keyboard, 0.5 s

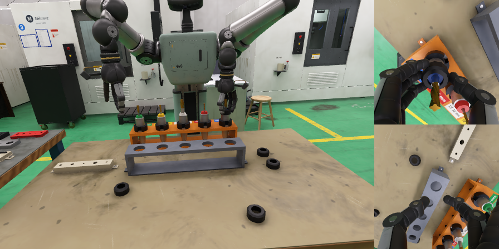R -241 182 664, 1 100 0, -51 1 86, 23, tips 0 -21 145, 23 103 129, 0 20 147, -23 103 129. L 165 280 888, -1 100 0, -60 0 -80, 43, tips 0 29 145, 23 -21 145, 0 -31 146, -23 -22 145. Base. Camera 450, -2 36 93, 100 5 0

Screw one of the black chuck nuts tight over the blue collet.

L> a2 w2 e62 x15
